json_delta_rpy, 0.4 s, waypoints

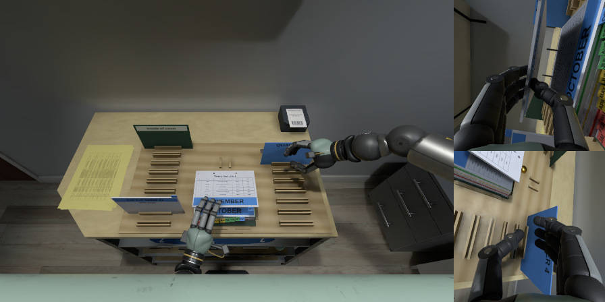R 528 -230 174, 33 60 -73, 83 20 53, 17, tips 0 -18 145, 23 16 146, 0 17 147, -23 16 146. L 377 47 136, 95 -29 8, 6 -7 -100, 0, tips 0 7 144, 23 -7 147, 0 -7 147, -23 -8 146. Base. Head 0 55. Camera 125 -2 794, 57 0 -82, 0 -100 0

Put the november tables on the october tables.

{"right": {"position": {"x": 66.1, "y": -35.5, "z": 23.8}, "rotation": {"roll": -15.1, "pitch": 18.0, "yaw": -18.7}, "grip": 0.13, "thumb": {"thumb_x": 0.0, "thumb_y": 0.1, "thumb_z": 0.1}, "index": {"index_x": 0.0, "index_y": -0.8, "index_z": -0.1}, "middle": {"middle_x": 0.0, "middle_y": -0.2, "middle_z": 0.1}, "ring": {"ring_x": 0.0, "ring_y": -0.5, "ring_z": -0.1}}, "left": {"position": {"x": -0.1, "y": 0.0, "z": 0.6}, "rotation": {"roll": -0.1, "pitch": -0.1, "yaw": 0.0}, "thumb": {"thumb_x": 0.0, "thumb_y": -29.0, "thumb_z": -18.0}, "index": {"index_x": 0.0, "index_y": 19.2, "index_z": -9.3}, "middle": {"middle_x": 0.0, "middle_y": 21.0, "middle_z": -11.0}, "ring": {"ring_x": 0.0, "ring_y": 17.1, "ring_z": -8.7}}}
